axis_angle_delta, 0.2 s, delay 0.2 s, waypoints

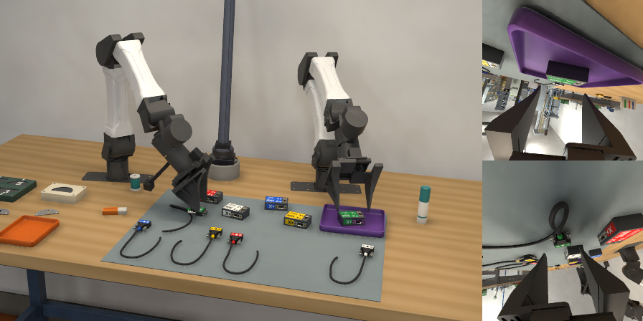R 289 -31 33, 8 68 -73, -99 15 3, 59. L 301 353 50, 78 13 -61, -17 99 -1, 75. Camera 1767 173 686, -94 -6 -34, -8 100 2

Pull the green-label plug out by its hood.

right position: 1.1 -1.9 7.0; rotation: 0.74 -0.49 -0.46 4.6; gripper: 7.5
left position: 0.5 0.0 7.5; rotation: 0.25 -0.97 -0.01 2.1
